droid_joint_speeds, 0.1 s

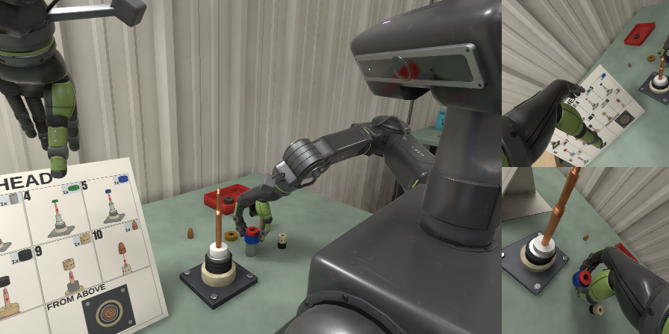R joints 110 45 -97 132 -112 77 -99, 406 -104 72, 0 0 -100, 98 19 0, 31, tips 15 23 124, 24 68 126, 6 69 125, -10 43 56, -22 42 51. L joints -22 124 64 101 116 -80 24, 411 245 318, 2 0 -100, -94 34 -1, 96, tips 15 12 123, 21 -106 124, 4 -106 125, -13 -107 122, -28 -104 102. Torso joints 227. Base. Camera -25 335 429, 68 -67 -30, -70 -72 3

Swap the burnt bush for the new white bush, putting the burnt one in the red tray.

[0.02, -0.09, 0.01, 0.04, -0.01, 0.15, 0.27, 0.83, 0.000, 0.000, 0.000, 0.000, 0.000, 0.000, 0.000, 0.000, 0.000, 0.000, 0.000, 0.000, 0.000, 0.000, 0.000, 0.00, 0.00, 0.00, 0.00, 0.00, 0.00, 0.00, 0.00, 0.000, 0.000, 0.000, 0.000, 0.000, 0.000, 0.000, 0.000, 0.000, 0.000, 0.000, 0.000, 0.000, 0.000, 0.000, 0.000, 0.000, 0.000, 0.00]
